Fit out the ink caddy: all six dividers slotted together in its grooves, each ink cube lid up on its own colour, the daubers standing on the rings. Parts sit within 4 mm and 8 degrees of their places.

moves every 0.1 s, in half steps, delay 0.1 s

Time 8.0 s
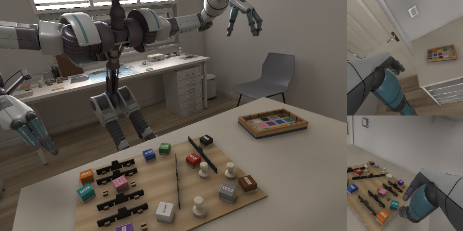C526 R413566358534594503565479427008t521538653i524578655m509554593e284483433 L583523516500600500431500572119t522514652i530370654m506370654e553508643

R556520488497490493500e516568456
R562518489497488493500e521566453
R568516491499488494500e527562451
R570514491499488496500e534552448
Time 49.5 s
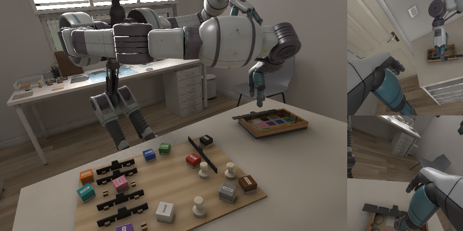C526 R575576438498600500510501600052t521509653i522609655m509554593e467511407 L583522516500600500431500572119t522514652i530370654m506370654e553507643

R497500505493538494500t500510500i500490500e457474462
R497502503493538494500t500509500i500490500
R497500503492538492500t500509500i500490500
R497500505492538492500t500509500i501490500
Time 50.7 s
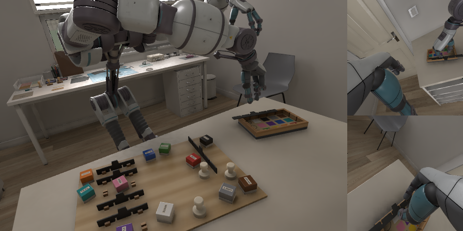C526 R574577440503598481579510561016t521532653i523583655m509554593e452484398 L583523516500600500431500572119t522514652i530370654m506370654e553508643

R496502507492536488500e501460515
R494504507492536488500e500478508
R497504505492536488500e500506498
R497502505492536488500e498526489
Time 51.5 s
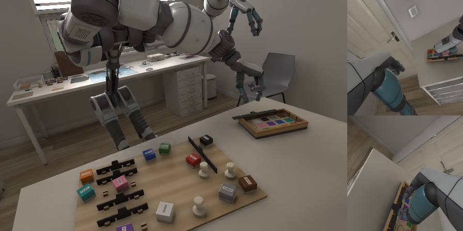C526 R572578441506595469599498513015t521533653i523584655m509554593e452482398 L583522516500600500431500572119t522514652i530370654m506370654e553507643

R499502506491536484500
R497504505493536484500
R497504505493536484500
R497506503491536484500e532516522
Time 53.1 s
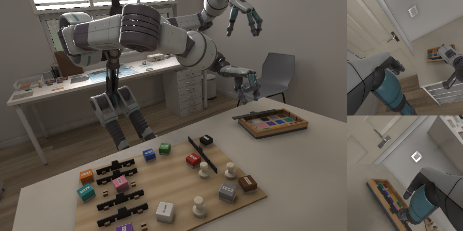C526 R571580444513582444552447433015t521533653i523584655m509554593e476506416 L583523516500600500431500572119t522514652i530370654m506370654e553508643

R497508505495532476500
R497508505495532476500e538494550
R497506505495532476500e555430576
R499498504493530478500e555414584
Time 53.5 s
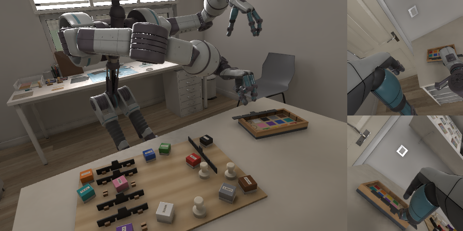C526 R570581444514579441530440426015t521533653i523584655m509554593e479513420 L583523516500600500431500572119t522514652i530370654m506370654e553508643

R497500503496526481500e545438576
R498500502497520485500e527458553
R498498498500514492500e517476535
R498500498
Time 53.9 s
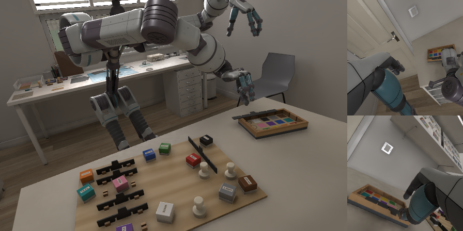C526 R570581445515575435507434425015t521533653i523584655m509554593e488499435 L583523517500600500431500572119t522514652i530370654m506370654e553508643

R500500500500502500500
hold
hold
hold
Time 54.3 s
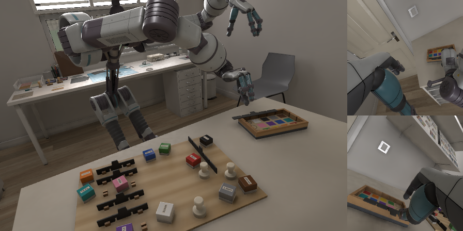C526 R570581445514574435504434425015t521533653i523584655m509554593e489498437 L583523516500600500431500572119t522514652i530370654m506370654e553508643

R503510495
R508520490500502500500e501528496
R514532485e500546492
R514538483e498554489
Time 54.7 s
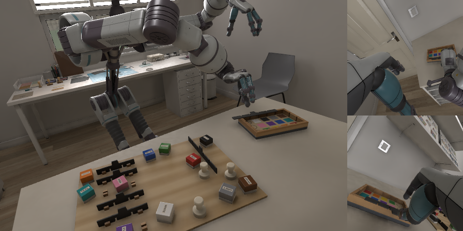C526 R571583443514574435504434425015t521533653i523584655m509554593e489500436 L582522516500600500431500572119t522514652i530370654m506370654e553508643

R510534484e498546491
R505528487e496536491
R502524490e497532493
R502524490500500500500e495530493
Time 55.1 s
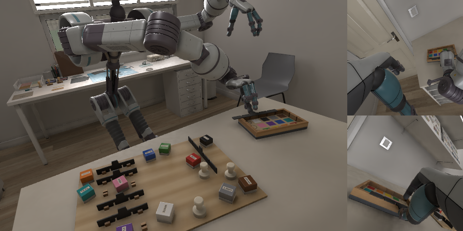C526 R573590440513574435503434425015t521533653i523584655m509554593e489509434 L583523516500600500431500572119t522514652i530370654m506370654e553508643

R502516490e494522490
R503506488e494514490
R501502488e492512488
R501498486e492508488
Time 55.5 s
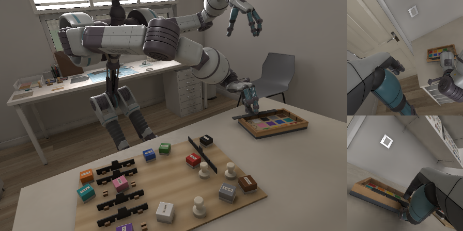C526 R574592438513574435503434425015t521533653i523584655m509554593e487514432 L583522516500600500431500572119t522514652i530370654m506370654e553508643

R500496490
R503490495
R502488498
R500488500
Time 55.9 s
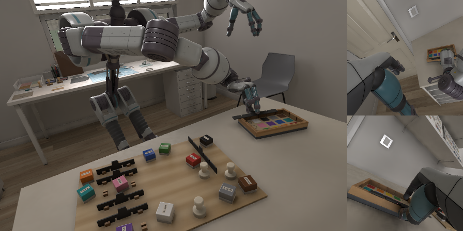C526 R574591436513574435503434425015t521533653i523584655m509554593e487515431 L583523516500600500431500572119t522514652i530370654m506370654e553508643

hold
hold
hold
hold
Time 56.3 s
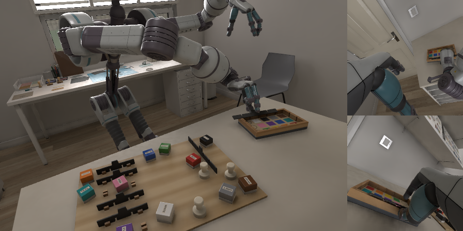C526 R574590436513574435503434425015t521533653i523584655m509554593e486514431 L583523516500600500431500572119t522514652i530370654m506370654e553508643

Rt500502500i500497500
R500498500t500505500i501494500
R500498502i501494500
R500498502t499500500i501494500e503492505
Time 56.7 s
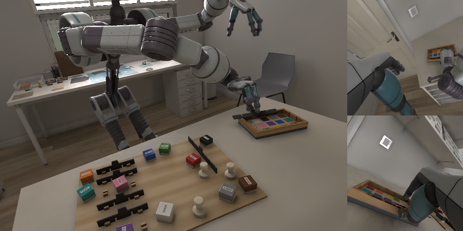C526 R574590436513574435503434425011t522535653i524580655m509554593e486514431 L583523516500600500431500572119t522514652i530370654m506370654e553508643

R500498502t500499500i500494500
Ri500494500
R500498502i500494500
Ri501494500
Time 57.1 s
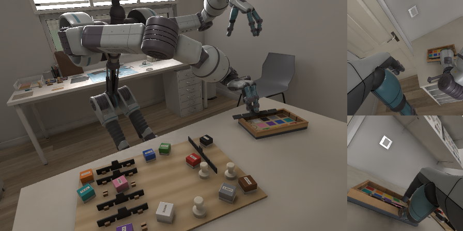C526 R574589437513574435503434425007t521535653i524572655m509554593e487512431 L583523516500600500431500572119t522514652i530370654m506370654e553508643

R500498502i501494500
R500498502t500504499i500497499m500500499
Rt500509499i501494498m500500497
R500498502t500504500i500498500m500501500
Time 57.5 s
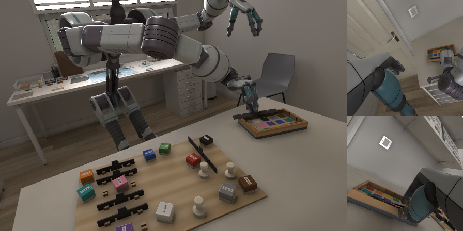C526 R574589437513574435503434425003t521537653i525566655m509554593e487512431 L583523516500600500431500572119t522514652i530370654m506370654e553508643

Rt500504500m500500501e503492505
R500498502t500504501
Rt500505500
Rt500505500
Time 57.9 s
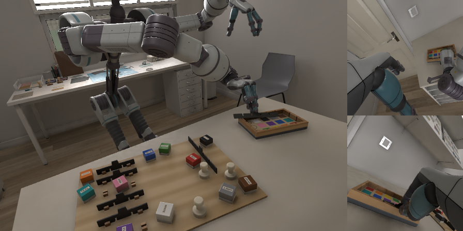C526 R574589437513574434503434425000t521543653i525565655m509554593e487511432 L583523516500600500431500572119t522514652i530370654m506370654e553508643

Rt500502500i500498500
Rt500504498i501494498m500500498
Rt500505498i501492497m500499496
Rt500509498i501493498
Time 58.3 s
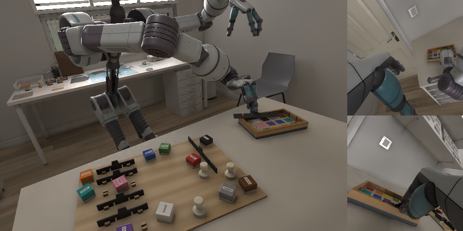C526 R574589437513574435503434425000t521544653i525563654m509554592e487511432 L583523516500600500431500572119t522514652i530370654m506370654e553508643

Rt501510498m500500496
Ri501496499m500500496
Rm500500496
Ri501494498m500500496
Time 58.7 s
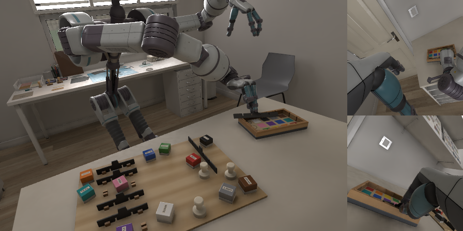C526 R574589437513574435503434425000t522545654i526563655m509554586e487511432 L583523516500600500431500572119t522514652i530370654m506370654e553508643

hold
R500498498504500501500m500501497
R503496495514502501500e483516474
R502492490524504503500e469530454
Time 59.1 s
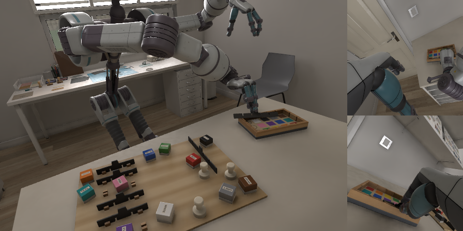C526 R574588437513576436503435424000t521546653i525564655m509554582e487511431 L583523516500600500431500572119t522514652i530370654m506370654e553508643

R501492486532504505500e463538447
R502492482534504506500e464520451
R504492480536504504500m500501499e472500461
R504494482536504504500e475494466
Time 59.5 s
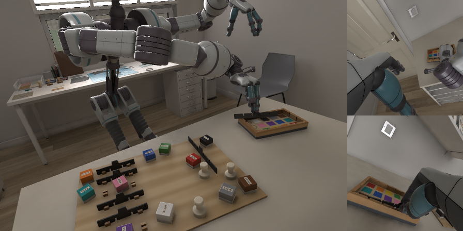C526 R574587435508588454503453412000t521546653i525564655m509555582e481517422 L582523516500600500431500572119t522514652i530370654m506370654e553508643

R504494482536504504500e471498465
R504498484536504504500e473506467
R502496480536504504500
R502498482536504506500
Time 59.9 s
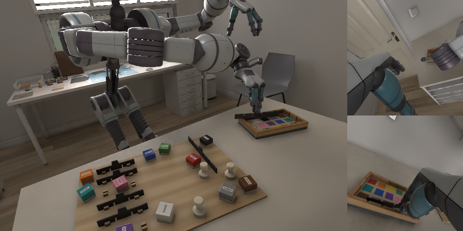C526 R575587433504597477501477403000t521546653i525564655m509556581e476516416 L583523516500600500431500572119t522514652i530370654m506370654e553508643

R502500480534504506500
R503500486526504504500t501504499i501496499
R502500492514502501500t501500500i500499500
Rt500499500i500501500
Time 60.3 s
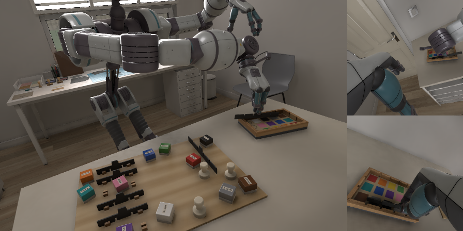C526 R575587431500600497499497400000t521546653i525565655m509556581e471519411 L583522516500600500431500572119t522514652i530370654m506370654e553508643

Rt500499500
Rt500499500i500502500
Ri499506501
Rt500496499i498512501m500500501
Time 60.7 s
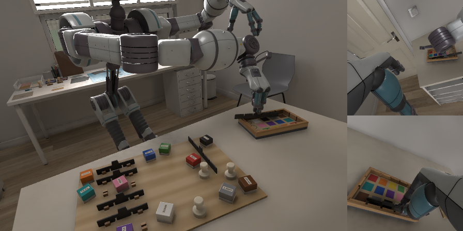C526 R575587431501600498499498400000t521543654i526563655m509556581e471519411 L583523516500600500431500572119t522514652i530370654m506370654e553508643

Rt501495499i498515500m500499506
Ri498514500m500500507
Rt500499500i499504499m500500504
R500502500500500502500t500502500i500498500m500500503
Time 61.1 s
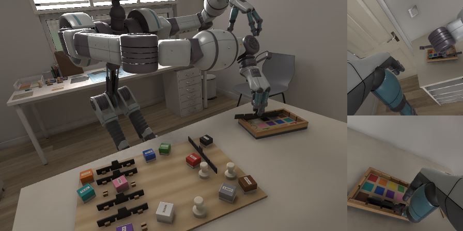C526 R575587431501600498499498400008t522538653i523578655m509555587e471519411 L583523516500600500431500572119t522514652i530370654m506370654e553508643

R502504502496502507500t500503501m500500503
R505506503493504511500t500503500
R507506506491504512500m500500503
R507504504493502513500t500501500
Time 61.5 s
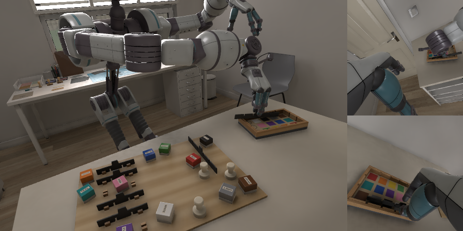C526 R575588431496600495497495400003t521541653i524575655m509555590e473519413 L583522516500600500431500572119t522514652i530370654m506370654e553508643

R505504503493502511500m500500502
R502502500494502507500m500500502
hold
R500500500500500502500
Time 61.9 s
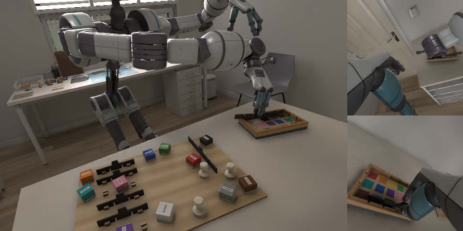C526 R576588431489599491496491400003t521542653i524575655m509555593e478519419 L583523516500600500431500572119t522514652i530370654m506370654e553508643

hold
Rt500504500i501496500
Rt500506500i501495500
Ri501495500
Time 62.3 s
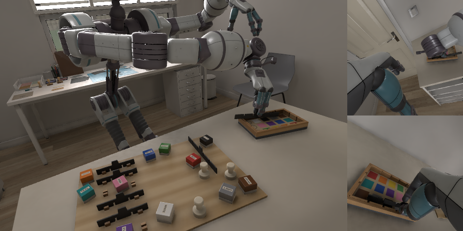C526 R576588431488599492496491400000t522543654i524573655m509555593e478519419 L583523516500600500431500572119t522514652i530370654m506370654e553508643

Rt500505500i501495500
Rt500505500i500495500
Rt500502499i500497499m500500499
Rt500505498i500494498m500499496
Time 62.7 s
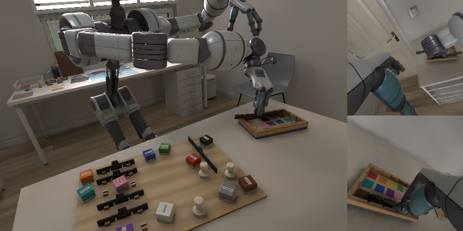C526 R576588431488599491496491400000t522548654i525568656m509555593e478519419 L583523516500600500431500572119t522514652i530370654m506370654e553508643

hold
Rt500508498i501494498m500500496
Rm500500496
Rt501507498m500500496
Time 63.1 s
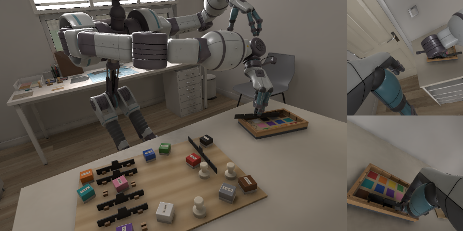C526 R576588431488599492496491400000t521549653i525568655m509554588e478519419 L583523516500600500431500572119t522514652i530370654m506370654e553508643

Rm500500496
hold
Ri501493498m500500496
hold
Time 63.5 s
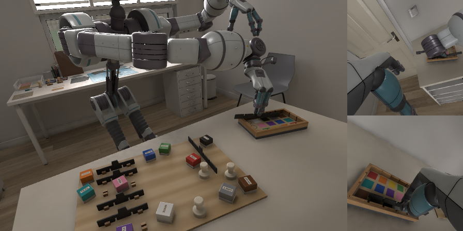C526 R576588431488599492496491400000t521549653i525568655m509554583e478519419 L583523516500600500431500572119t522514652i530370654m506370654e553508643

hold
R500486500e500486500
R500472498e500478498
R503456495e500472498
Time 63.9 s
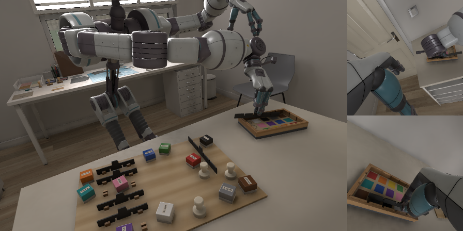C526 R576585431488599491496491400000t521549653i525568655m509554581e478517419 L583522516500600500431500572119t522514652i530370654m506370654e553508643

R506458491500500498500e499476496
R522468474501496494500
R532492458502494492500
R539504445502494492500
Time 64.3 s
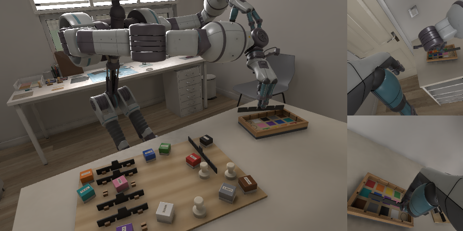C526 R579580428491599492498492400000t521549653i525568655m509554581e478513418 L582523516500600500431500572119t522514652i530370654m506370654e553508643

R538506449500494492500
R529508461500494492500
R519508478e500500500
R509510488
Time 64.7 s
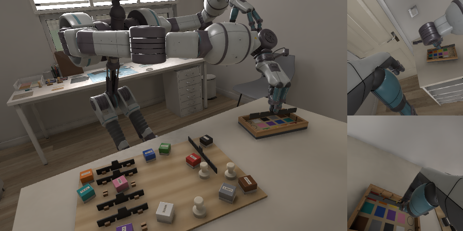C526 R586581419496600492501493400000t521549653i525568655m509554581e477515418 L583523516500600500431500572119t522514652i530370654m506370654e553508643

R503508497
R500512500
R500508500500500498500
hold
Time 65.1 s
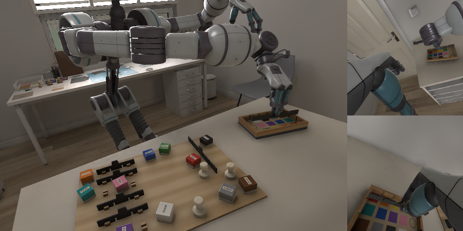C526 R587583418496600492501492400000t521549653i525568655m509554581e478515418 L583523516500600500431500572119t522514652i530370654m506370654e553508643

hold
hold
R502500500
R502504500498500500500
R502508502494500499500e500516502
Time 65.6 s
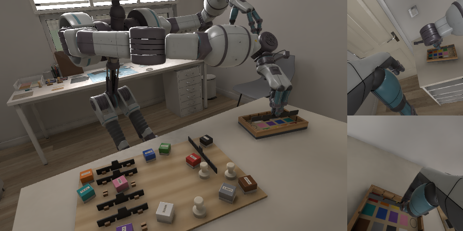C526 R587583418497600492501492400000t521549653i525568655m509554581e477516418 L583523516500600500431500572119t522514652i530370654m506370654e553508643

R500510502494500499500e502524502
R500512502496500499500e500526502
R500512500
R500512502
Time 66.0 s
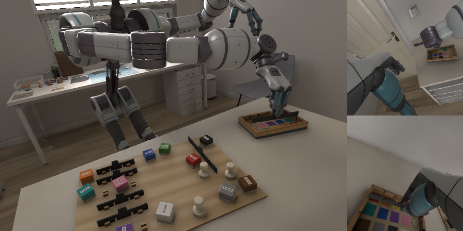C526 R587585418498599489501489401000t521549653i525568655m509554581e477520418 L583522516500600500431500572119t522514652i530370654m506370654e553508643

R500510500498502498500
R502508500
R500508500501500494500
R498508502502500492500
